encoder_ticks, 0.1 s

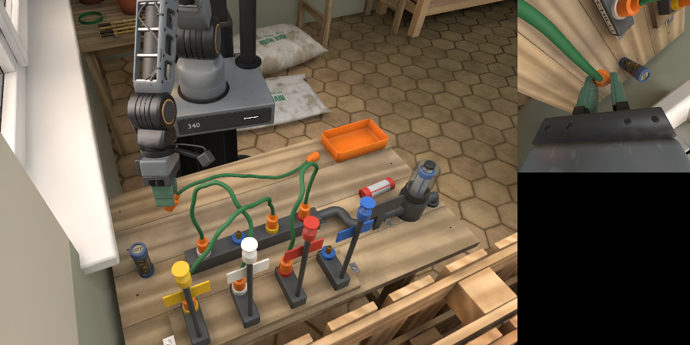R joints 19 21 117 14 21 -106, 509 -135 129, 38 -4 -93, 89 -25 37, 22. Torso joints 464. Base. Camera 1049 -69 752, -66 17 -73, 23 97 1
2261,2287,3375,2203,2289,847,22,464,0,0,2048

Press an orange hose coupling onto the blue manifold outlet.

2276,2304,3330,2460,2396,719,0,464,0,0,2048
